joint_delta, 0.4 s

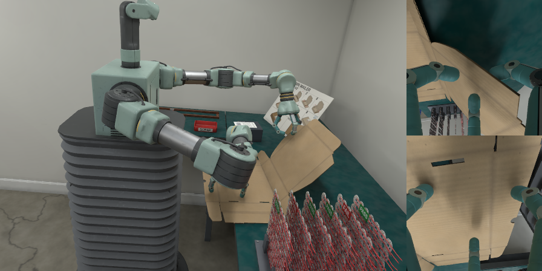R joints 79 33 -97 117 -123 82 95, 392 -57 29, -7 24 -97, -83 53 19, 114, tips 0 -69 146, 55 32 147, -55 32 147. L joints 85 28 -76 60 -117 95 36, 676 177 159, 18 -33 -93, 82 56 -4, 44, tips 0 30 133, 26 -15 132, -26 -15 132. Torso joints 341. Base. Camera 267 -1028 661, 2 91 -41, 100 1 7

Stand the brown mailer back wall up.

R493502501488512494487501t500499501i500500500m500500500 L501505498506499500501499t500500500i500500500m500500500 B500500500
